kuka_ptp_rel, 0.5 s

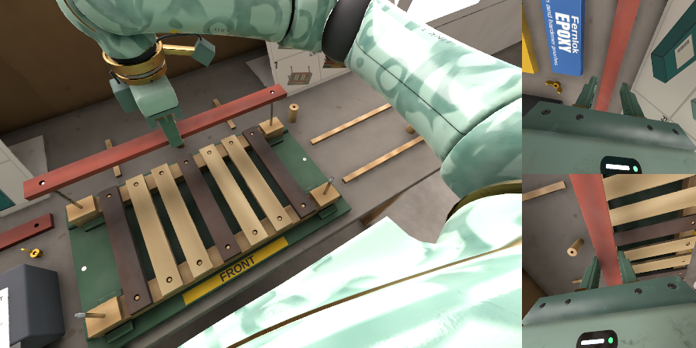R joints 92 18 -75 98 130 -129 35, 477 -40 960, 0 1 -100, -100 1 0, 31. L joints 68 64 -54 85 115 -117 -36, 509 464 882, -1 0 -100, 100 -1 -1, 42. Torso joints 266. Base. Head -30 59. Camera 155 -34 1285, 45 -26 -86, -50 -87 0

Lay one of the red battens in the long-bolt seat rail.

R: PTP_REL {A1 -1.29, A2 0.05, A3 -0.08, A4 0.13, A5 -1.63, A6 0.56, A7 -0.55}
R: GRIP(0.1)
